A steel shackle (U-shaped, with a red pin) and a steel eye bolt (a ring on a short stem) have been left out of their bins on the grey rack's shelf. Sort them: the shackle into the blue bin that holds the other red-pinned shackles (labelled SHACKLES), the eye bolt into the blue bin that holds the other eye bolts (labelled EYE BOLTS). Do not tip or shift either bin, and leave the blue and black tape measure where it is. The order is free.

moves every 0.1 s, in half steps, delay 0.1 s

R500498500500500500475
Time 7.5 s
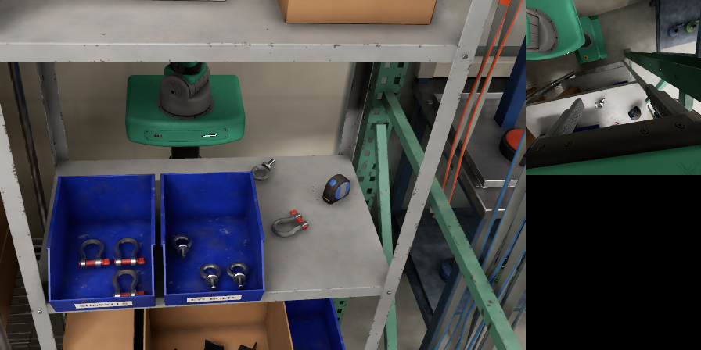C541 R549711631499600500599501513110e496646657

R493512488500504500500
R484536470497510501500
R476560453497516501500
R470574444497520501500
R468580436497520501500
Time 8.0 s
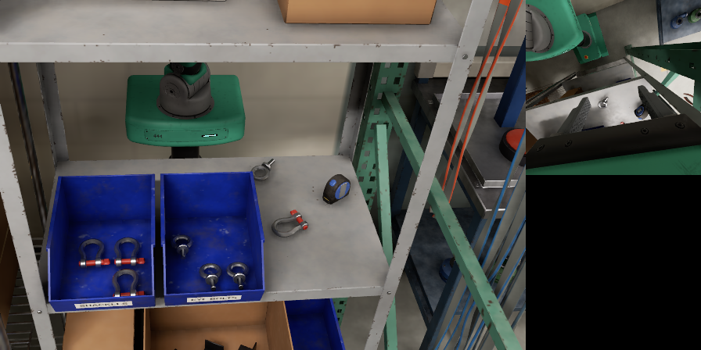C541 R546720624499600499600501504085e494648655

R466582435497520501500
R465584436496522499500
R466582435494522501500
R466582435494522501500e501532455
R467584433494522501500
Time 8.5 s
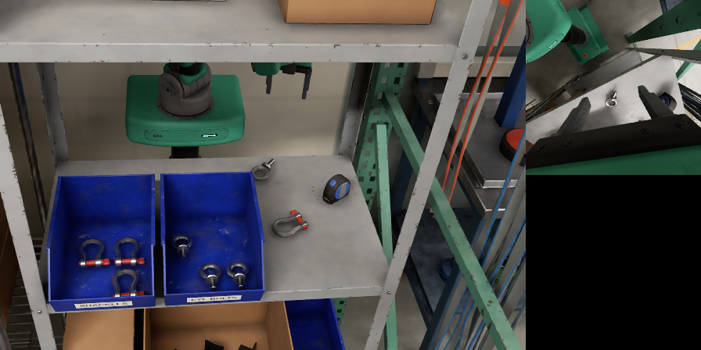C541 R536743606497600498599502484085e493655644

R463582435496522499500
R466582435494522498500
R465580434493522500500
R467578438494520501500
R473566446496518499500
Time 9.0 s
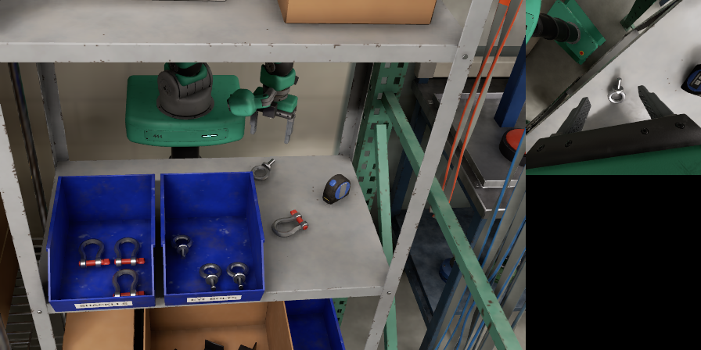C541 R527766589497600495594501465085e494665630

R479548460496514499500
R488528475496508499500
R493514488
hold
hold
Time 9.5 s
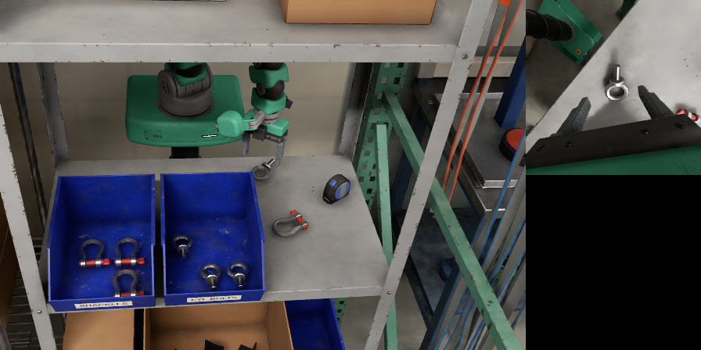C541 R523776581497600493590500457085e496671622

hold
hold
hold
hold
R502496501
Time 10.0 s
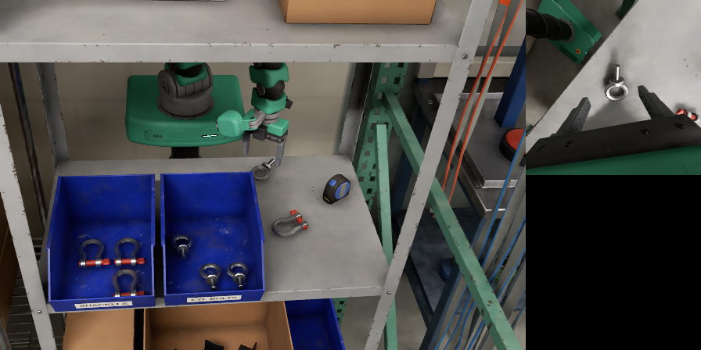C541 R523776581497600493590500457085e496671622

hold
hold
R498502499
R498520489
R497540479
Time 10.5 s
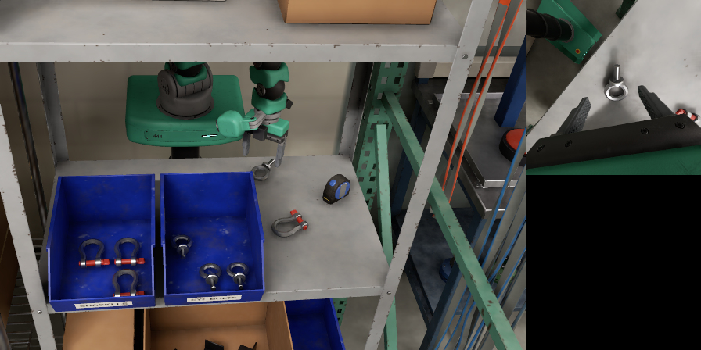C541 R523777581497600493590500457085e496671622

R498548482
R497540491
R498524499
R500510500
R499502502
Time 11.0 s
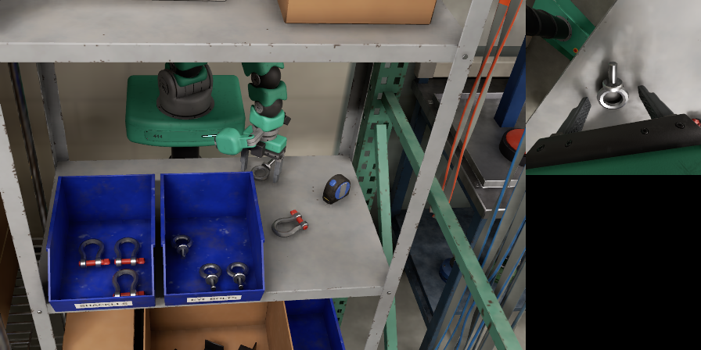C541 R523787577497600493590500457085e499677616

R499500502500500500460
R500498500500500500460
R500496500500498500460
R499498502500498500460
R499498502500500500460
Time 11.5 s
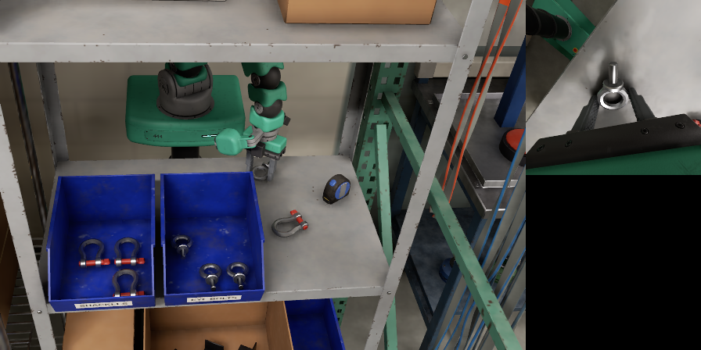C541 R523787577497600493591500458052e499677615

R501498503500502500490
R500498500500500500490
R500498500500500500490
hold
hold
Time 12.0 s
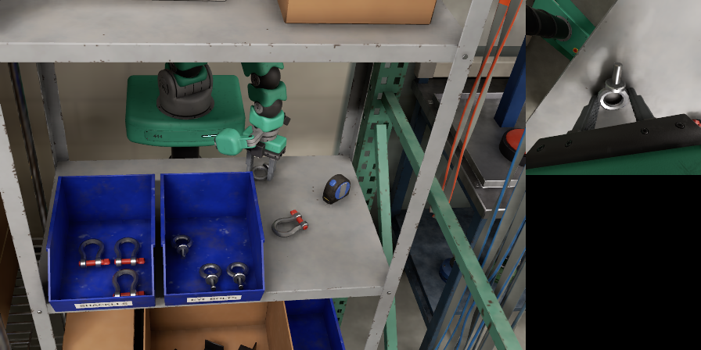C541 R523787577497600493590500457051e499677615

hold
hold
R497468493499498502500
R493438486e475472510
R486412474497496501500
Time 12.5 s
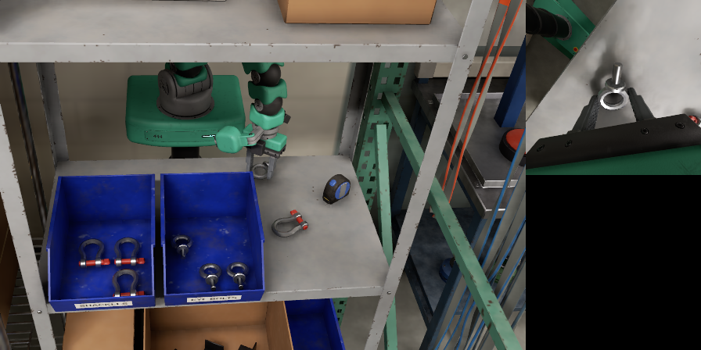C541 R522783576496600493591500458051e498676616

R481402464500492500500
R479400452499488502500
R474404445499486502500
R470412437497484501500
R464420431497482501500
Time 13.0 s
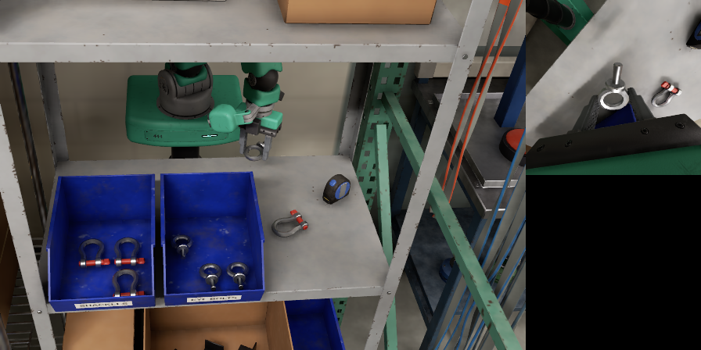C541 R517759564497600492594501467051e489667616

R461430424497480501500
R459438416496480502500
R457454409496480502500
R457468405496480502500
R457484398496480502500
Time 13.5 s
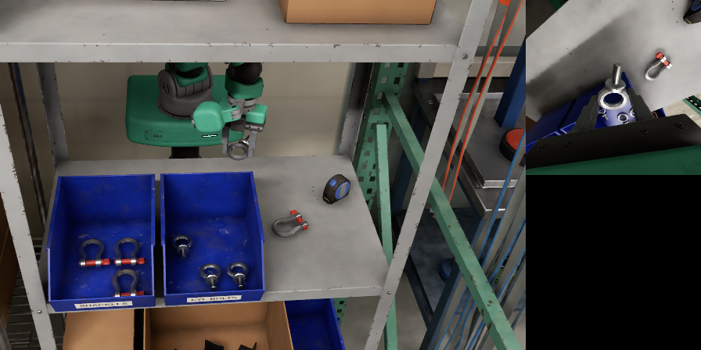C541 R506743542498599490599501485051e483666606

R459498399497480501500
R459510402496480502500
R462514408496480502500
R472516426496484502500
R477514447497488501500
